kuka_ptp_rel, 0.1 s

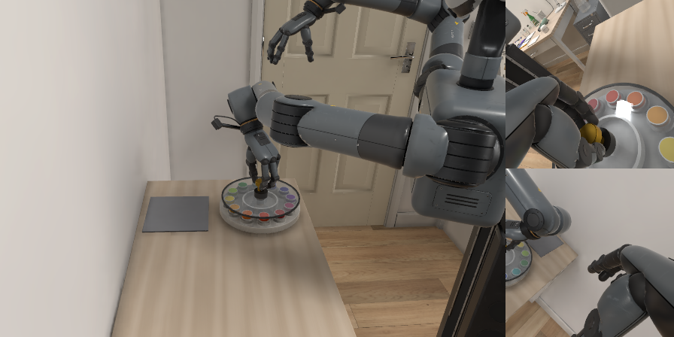R joints 37 119 -16 114 131 -62 -11, 492 -340 368, 1 0 -100, 82 57 1, 96, tips 17 -13 122, 29 106 123, 6 107 125, -18 107 121. L joints 91 11 -83 63 117 -110 -143, 496 -51 96, -1 -1 -100, 83 -55 0, 23, tips 17 -28 123, 25 -66 124, 6 -68 124, -14 -43 56. Torso joints 613. Base. Camera 234 920 666, 25 -85 -47, -95 -30 4

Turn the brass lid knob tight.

R: PTP_REL {A1 0.06, A2 0.03, A3 0.00, A4 -0.13, A5 0.12, A6 -0.12, A7 -0.09}
L: PTP_REL {A1 -0.55, A2 -0.08, A3 0.96, A4 0.07, A5 -0.83, A6 -0.62, A7 0.34}
L: GRIP(7.9)
L: SET_thumb({thumb_x 0.0, thumb_y 8.0, thumb_z 2.9})
L: SET_index({index_x 0.5, index_y -3.3, index_z 1.1})
L: SET_middle({middle_x 0.0, middle_y -4.9, middle_z 1.4})
SET_torso({t1 -0.9})
